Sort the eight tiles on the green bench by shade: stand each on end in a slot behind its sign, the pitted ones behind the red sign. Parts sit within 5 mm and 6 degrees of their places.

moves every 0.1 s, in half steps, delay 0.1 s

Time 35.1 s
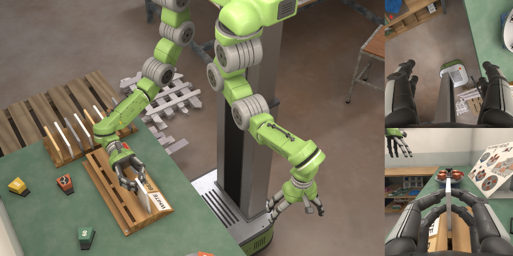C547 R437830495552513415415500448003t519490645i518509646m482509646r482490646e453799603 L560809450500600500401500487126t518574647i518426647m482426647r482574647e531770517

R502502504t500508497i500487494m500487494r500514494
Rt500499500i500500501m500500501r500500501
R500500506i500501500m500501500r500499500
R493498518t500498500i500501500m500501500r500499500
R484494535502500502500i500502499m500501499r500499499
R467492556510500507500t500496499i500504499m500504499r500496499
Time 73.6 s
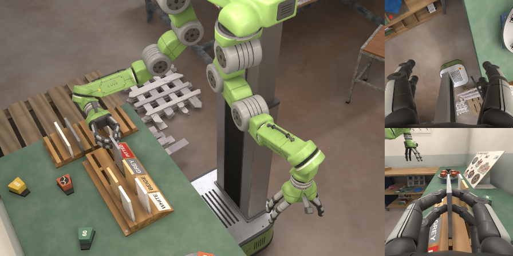C547 R413820535550513414414500449003t518492646i518510646m482511646r482492646e452794615 L560809450500600500401500487126t518574647i518426647m482426647r482574647e531771517

R502506502
R502508502
R502508504
R500508504
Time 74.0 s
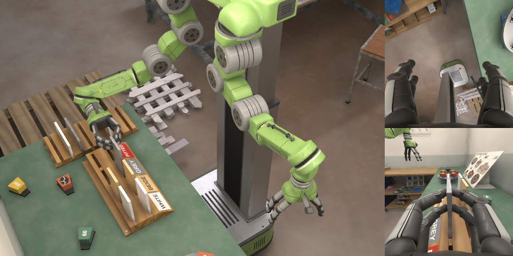C547 R413822535550512414414499450003t518492646i518510646m482511646r482492646e452795615 L560809450500600500401500487126t518574647i518426647m482426647r482574647e531771517

R500508502
R502508502
R502508504
R502508504
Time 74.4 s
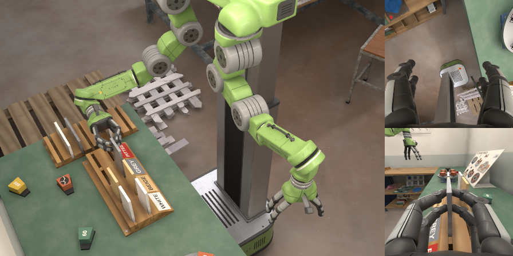C547 R413824535550512414414499450003t518492646i518510646m482511646r482492646e452795615 L560809450500600500401500487126t518574647i518426647m482426647r482574647e531771517

R500508502
R500508502
R502508502
R502508504t500524487i500464477m500467479
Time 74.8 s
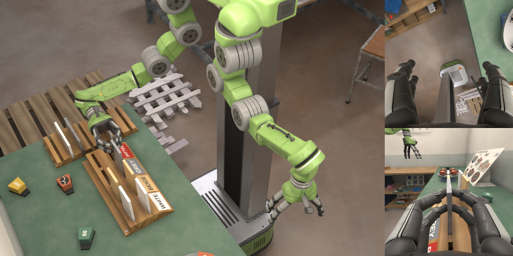C547 R413826535550512414414499450003t518492646i518510646m482511646r482492646e451796615 L560809450500600500401500487126t518574647i518426647m482426647r482574647e531771517

R502508504
R500508502
R500508502
R500508502
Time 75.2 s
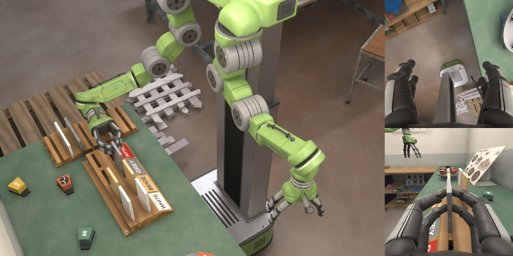C547 R413829535550512414414499450003t518492646i518510646m482511645r482492646e450796615 L560809450500600500401500487126t518574647i518426647m482426647r482574647e531771517

R502510502
R502508502
R502504504
hold
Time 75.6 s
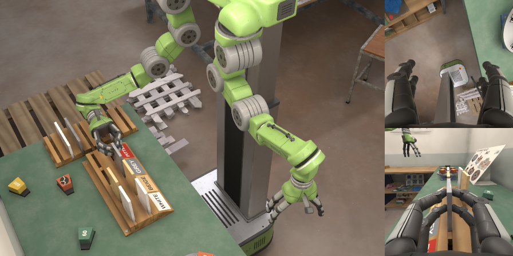C547 R413830535550512414413499450003t519492646i518511646m482510645r482492646e450796614 L560809450500600500401500487126t518574647i518426647m482426647r482574647e531771517

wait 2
Rt500513494i500480490m500482491r500518491
Rt500499500i500499500m500499500r500501500
R502500504i500501500m500501500r500499500
R500500506t500499500i500501500m500501500r500499500
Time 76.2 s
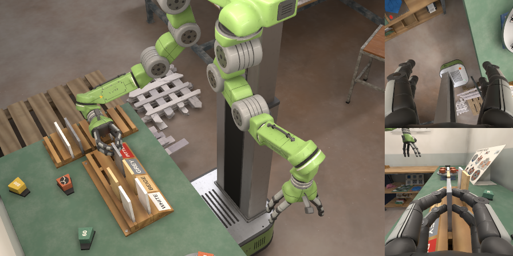C547 R413830535550512414413499450007t519490647i518512647m482512646r482490646e450796615 L560809450500600500401500487126t518574647i518426647m482426647r482574647e531771517

R493498516t500499499i500501499m500501499r500499499
R482494531502500500500t500498499i500502499m500502499r500498499
R462492548514500507500t500490500i500508500m500509500r500491500
R447492561529500517500t500487500i500511500m500513501r500487501
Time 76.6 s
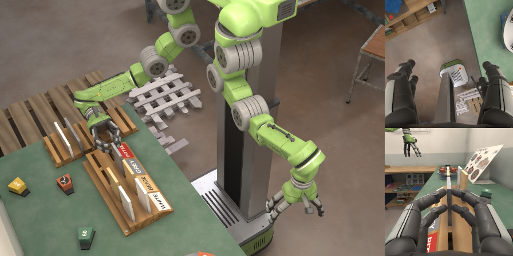C547 R409829541549517415413499450013t519486646i518515646m482515645r482487646e448795616 L560809450500600501401500487126t518574647i518426647m482426647r482574647e531771517

R439492559543498526500t500490500i500509500m500509501r500489501
R436492549556498533500t500495500
R440492535562498537500
R447494525562500537500
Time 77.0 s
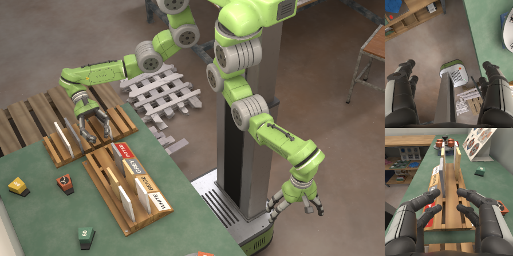C547 R395829552541557429414499449031t519476646i518524647m482524646r482476647e443789615 L560809450500600500401500487126t518574647i518426647m482426647r482574647e531771517

R457496512562500537500
R464496502562498537500
R464496500562498537500
R462496504560500537500
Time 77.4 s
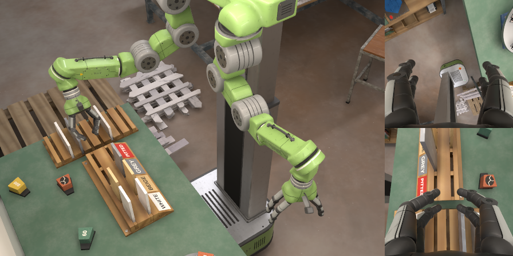C547 R385830555521591465415500448032t519476646i518524647m482524646r482476647e441785609 L560809450500600500401500487126t518574647i518426647m482426647r482574647e531771517

R460498510556500535500
R463502516552500531500
R467506520541500526500
R475510519531500520500e497514478 Le500498500
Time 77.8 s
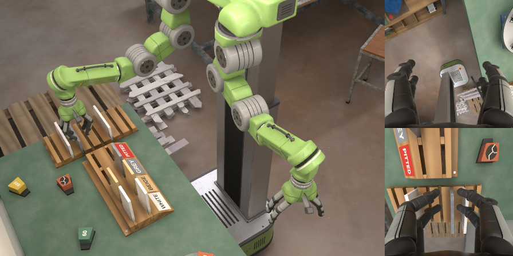C547 R376830558499600502414500448032t519476646i518524647m482524646r482476647e439783600 L560809450500600500401500487126t518574647i518426647m482426647r482574647e531771517

R483510517519500513500
R491508513510500507500
R496506508
R500506504
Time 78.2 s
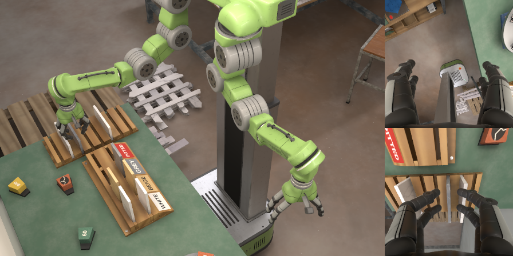C547 R373832561493599512414500449032t519476646i518524647m482524646r482476647e438785599 L560809450500600500401500487126t518574647i518426647m482426647r482574647e531770517

hold
hold
R502500502
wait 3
R502508504t500505500i500495500m500496500r500505500
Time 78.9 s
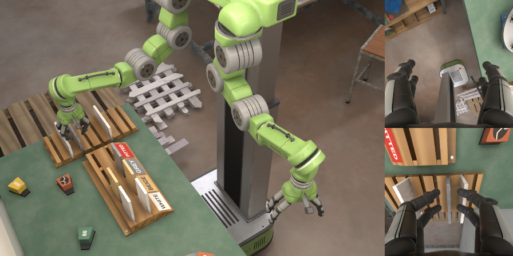C547 R373833561493599512414500448032t519476646i518524647m482524646r482476647e438785599 L560809450500600500401500487126t518574647i518426647m482426647r482574647e531770517

R502518506
R502524508502500500500m500496500r500505500
R500524506t500505500i500495500m500496500r500505500
R500524506i500495500m500496500r500505500
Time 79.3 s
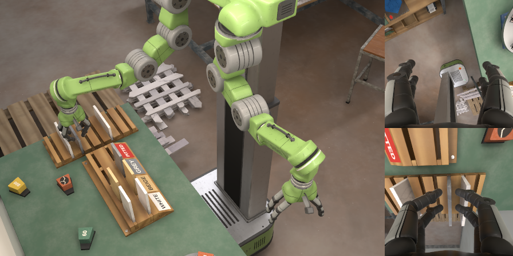C547 R373837561493599512414500448022t519481646i518519646m482520646r482481647e439787599 L560809450500600500401500487126t518574647i518426647m482426647r482574647e531770517

R500526506t500505500i500495500m500496500r500505500
R500520506t500505500i500495500m500496500r500505500
R498514504t500505500i500495500m500496500r500505500
R498510502t500505500i500495500m500496500r500505500
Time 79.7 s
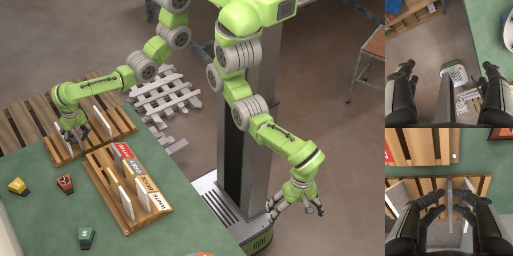C547 R373842562493599513414501448011t519487646i518514647m482516646r482487647e439789600 L560809450500600500401500487126t518574647i518426647m482426647r482574647e531770517

R498506502t500505500i500495500m500496500r500505500
R500502504t500499500i500500499m500496500r500505500
Rt500501499i500497499m500499500r500502499
Rt500511495i500483493m500486494r500515493
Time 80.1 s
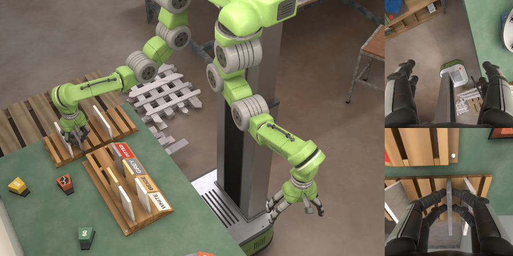C547 R373843562493599512414500448008t519489647i518513647m482513647r482490648e439789600 L560809450500600500401500487126t518574647i518426647m482426647r482574647e531770517

Rt500520490i500471484m500473485r500528483
R500500502t500525486i500463477m500465478r500535476
Ri500464477r500534477
R500488502m500467480
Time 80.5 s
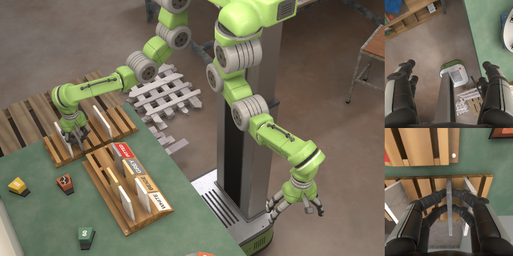C547 R373843562493599512414500448003t519492646i518511646m482511646r482492646e439789600 L560809450500600500401500487126t518574647i518426647m482426647r482574647e531770517

R500470502
R506446500496500498500
R518422495490500495500
R533408488475502485500
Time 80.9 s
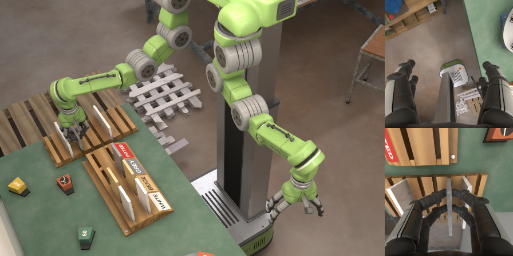C547 R374833561495600508414500448003t519492646i518511646m482511646r482492646e440785600 L560809450500600501401500487126t518574647i518426647m482426647r482574647e531770517

R551402477458502472500
R554404467448502465500
R548412461442502463500
R538428456440500463500e489476523
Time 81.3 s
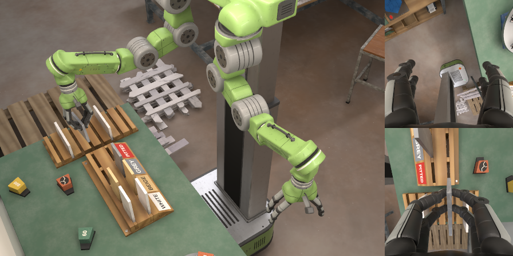C547 R386813553517594471414500450003t519492646i518511646m482511646r482492646e441775606 L560809450500600500401500487126t518574647i518426647m482426647r482574647e531770517

R527444451438498463500
R521466447438498463500
R519490445438498463500
R525518445438498463500
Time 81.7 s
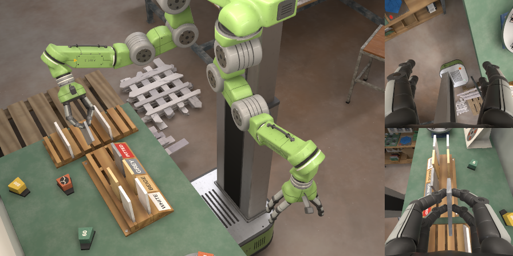C547 R391805540539565435414500448003t519492646i518511646m482511646r482492646e438777609 L560809450500600500401500487126t518574647i518426647m482426647r482574647e531770517

R531544444438498465500r500533479
R536558452446500467500
R532554462456502472500
R525542475469502482500
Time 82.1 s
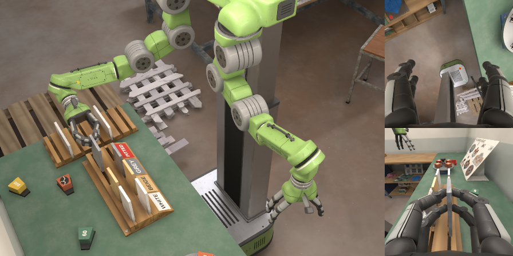C547 R398815529551524418415500447003t519492646i518511646m482511646r482492646e437786609 L560809450500600500401500487126t518574647i518426647m482426647r482574647e531770517

R515524487481502489500
R508510496490502495500
R504506500
hold
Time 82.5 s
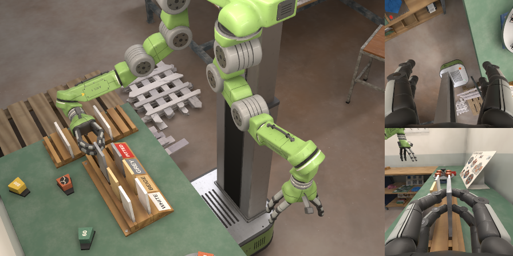C547 R400818527552514415415500448003t519492646i518511646m482511646r482492646e437789608 L560809450500600500401500487126t518574647i518426647m482426647r482574647e531770517

hold
hold
R502500504
R502502506498500498500
R500504508
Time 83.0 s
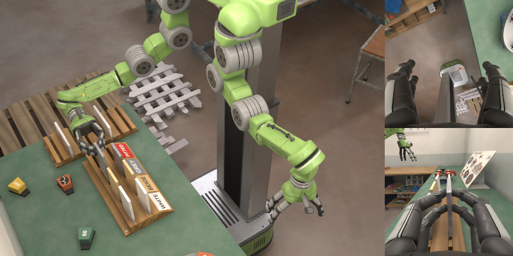C547 R401819527552513415415500448003t519492646i518511646m482511646r482492646e437789608 L560809450500600500401500487126t518574647i518426647m482426647r482574647e531770517

R500506506
R502506504
R502506504
R500508502
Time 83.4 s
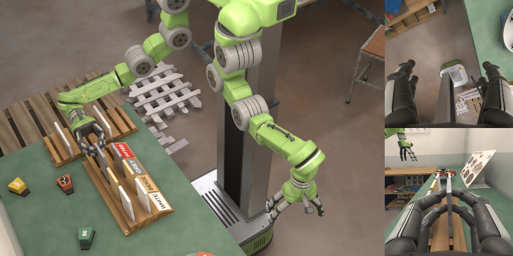C547 R401821527552513415415500448003t519492646i518511646m482511646r482492646e436789608 L560809450500600500401500487126t518574647i518426647m482426647r482574647e531770517

R500508502
R502508502
R502508504
R502508504
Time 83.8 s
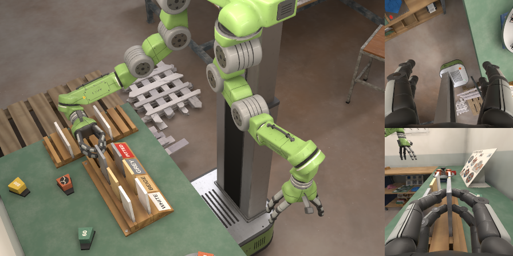C547 R401823527552513415415500448003t519492646i518511646m482511646r482492646e436790608 L560809450500600500401500487126t518574647i518426647m482426647r482574647e531770517

R500508502t500524486i500464476r500532480
R500508502
R502508502
R502508504
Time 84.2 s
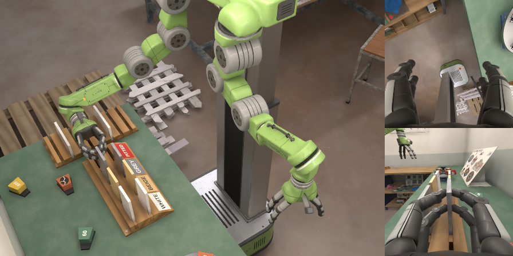C547 R401826527552513415415500448003t519492646i518510646m482511646r482492646e435790608 L560809450500600500401500487126t518574647i518426647m482426647r482574647e531770517

R502508504
R500508502
R500510502
R502508502
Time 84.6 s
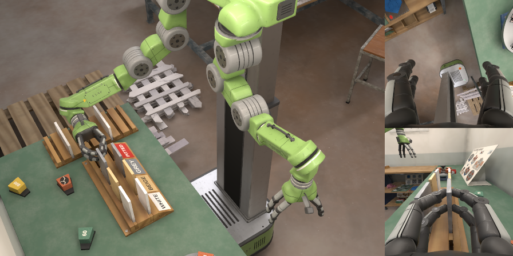C547 R401828527552513415415500448003t519492646i518510646m482511646r482492646e434791608 L560809450500600500401500487126t518574647i518426647m482426647r482574647e531770517

R502508502
R500508502
R500508504
R502506504
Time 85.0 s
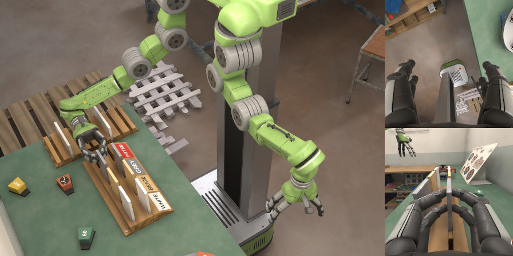C547 R400830527552513415415500448003t519492646i518511646m482511646r482492646e433791607 L560809450500600500401500487126t518574647i518426647m482426647r482574647e531770517

hold
hold
hold
Rt500513494i500480490m500483492r500517492
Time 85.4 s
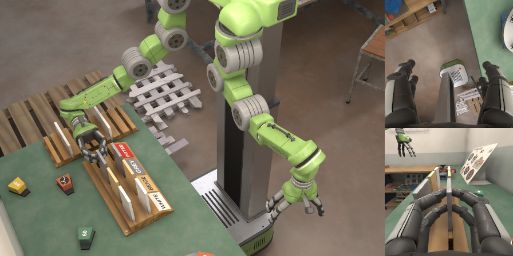C547 R400830527551513415414500448003t519492646i518511646m482511646r482492646e433791607 L560809450500600500401500487126t518574647i518426647m482426647r482574647e531770517

Rt500499500i500499500m500499500r500501500
R502502504i500501500m500501500r500499500
R502500506t500499500i500501500m500501500r500499500
R495498516t500499499i500501499m500501499r500499499
R484496533502500500500t500498499i500502499m500502499r500498499
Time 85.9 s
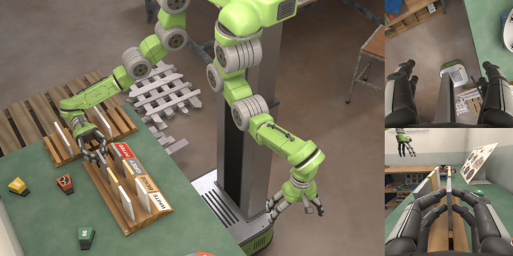C547 R400830528552513415415500448008t519489646i518513647m482513646r482489646e433791608 L560809450500600500401500487126t518574647i518426647m482426647r482574647e531770517

R471492556512500507500t500490500i500508500m500509500r500490500
R466490570527500517500t500487500i500511500m500512500r500487500
R468490576543500526500t500490501m500508501r500489501
R476494575556500533500i500505500
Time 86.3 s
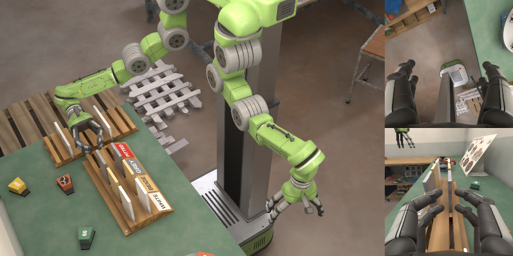C547 R393829542548535420414501449029t519477646i518522646m482523646r482479646e435788612 L560809450500600500401500487126t518574647i518426647m482426647r482574647e531770517

R491494567560498535500
R509496558562498535500
R525496551562498537500
R538496546562496537500
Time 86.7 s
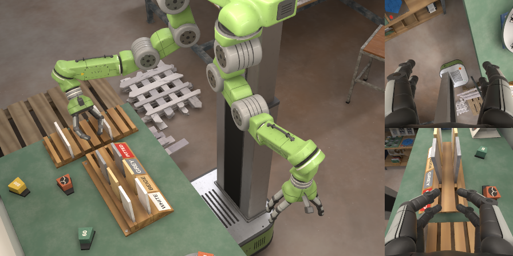C547 R393830556533577446414501449031t519476647i518524646m482523646r482477647e446785614 L560809450500600500401500487126t518574647i518426647m482426647r482574647e531770517

R545496548562496535500e564498501
R541498550560498535500e560502505
R529500553556498535500e550504507
R517502553552498533500e538506506
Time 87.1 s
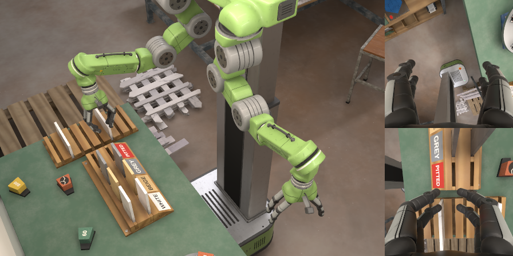C547 R401830568509599486415500448031t519476647i518524646m482523646r482476647e459785616 L560809450500600500401500487126t518574647i518426647m482426647r482574647e531771517

R504508546541500526500e524508505
R498510536531500518500e514512503 Le500498500
R497510526521500511500
R499508516510500505500
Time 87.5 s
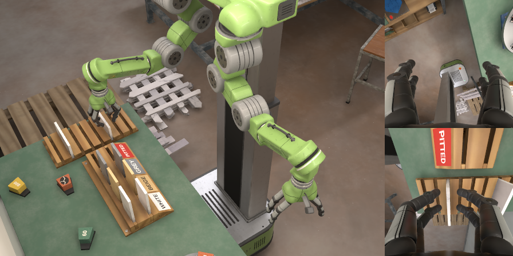C547 R400832576494599510414500448031t519476647i518524646m482523646r482476647e463787616 L560809450500600500401500487126t518574647i518426647m482426647r482574647e531771517

R500506508504500504500
R500506504
hold
hold
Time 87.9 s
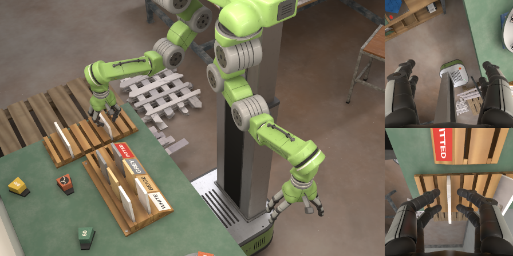C547 R400833577493599512414500448031t519476647i518524646m482523646r482476647e463788617 L560809450500600500401500487126t518574647i518426647m482426647r482574647e531771517

hold
R500510504t500505500i500496500m500495500r500505500
R498520506
R498526506t500505500i500496500m500495500r500505500
R498526506t500505500i500496500m500495500r500505500
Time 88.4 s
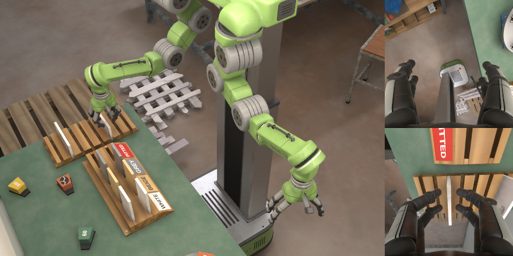C547 R400836578493599512414500448024t519481647i518521646m482520647r482480647e464790617 L560809450500600500401500487126t518574647i518426647m482426647r482574647e531771517

R498526506t500505500i500496500m500495500r500505500
R498526506500500500500t500505500i500496500m500495500r500505500
R498520506t500505500i500496500m500495500r500505500
R498516504t500505500i500496500m500495500r500505500
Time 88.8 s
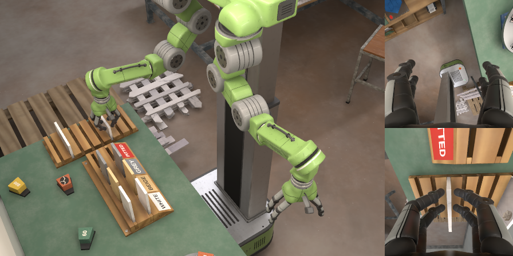C547 R400842578493599512414500448014t519486647i518517646m482514647r482485647e464792618 L560809450500600500401500487126t518574647i518426647m482426647r482574647e531771517

R500510502t500505500i500496500m500495500r500505500
R500506504t499500500i500495500m500498500r500506500
Rm500500499r500503500
R500502502t500502499i500499500m500497499r500502499
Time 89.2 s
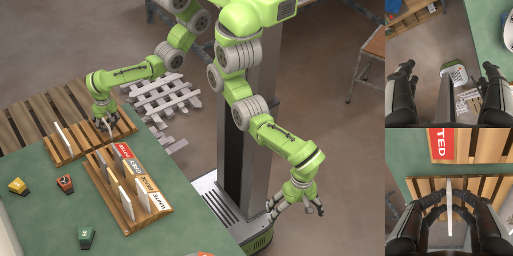C547 R399844579493599512414500448008t518489647i518513647m482512647r482490647e464793618 L560809450500600500401500487126t518574647i518426647m482426647r482574647e531771517

Rt500512495i500487494m500484493r500516492
Rt500521490i500474486m500471485r500528484
Rt500526485i500465478m500463477r500536476
Rr500535477
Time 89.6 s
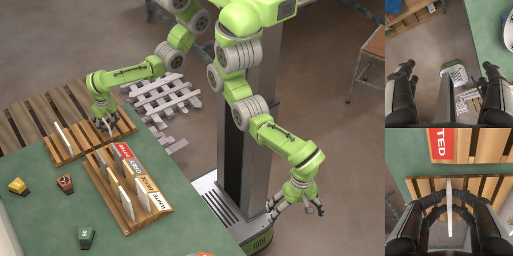C547 R399844579493599512414500448003t518492646i518511646m482511646r482492646e464793618 L560809450500600500401500487126t518574647i518426647m482426647r482574647e531771517

R500488502t500524486
R500470502r500534478
R498446496496500498500
R491426486492500494500
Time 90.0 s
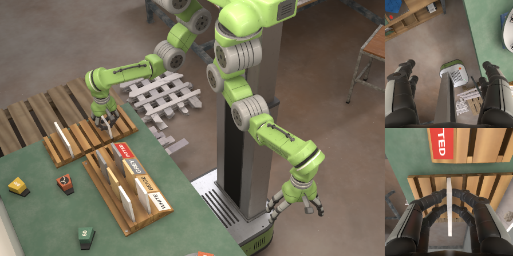C547 R399838578493599510414500448003t518492646i518511646m482510646r482492646e464790617 L560809450500600500401500487126t518574647i518426647m482426647r482574647e531771517

R482412469477502487500
R471408447459502476500
R469414444446502469500
R471426451440502467500e446460495
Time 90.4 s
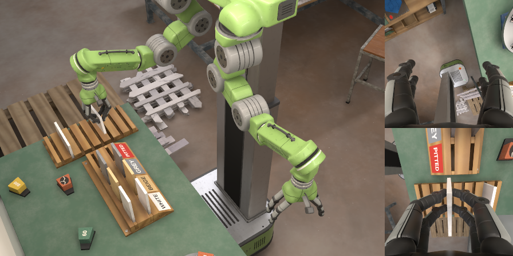C547 R394820567509598483414499449003t518492646i518511646m482510646r482491646e454779613 L560809450500600500401500487126t518574647i518426647m482426647r482574647e531771517

R480438461438502465500e452478504
R491450472438502465500e461494512
R501464482438500463500
R511478489438498463500
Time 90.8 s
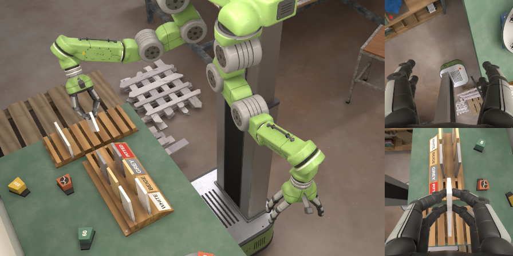C547 R393809559533574442413500450003t518492646i518511646m482510646r482491646e445776615 L560809450500600500401500487126t518574647i518426647m482426647r482574647e531770517

R520498493438498465500
R530524496440498465500
R532542496448498467500
R528554493459498474500
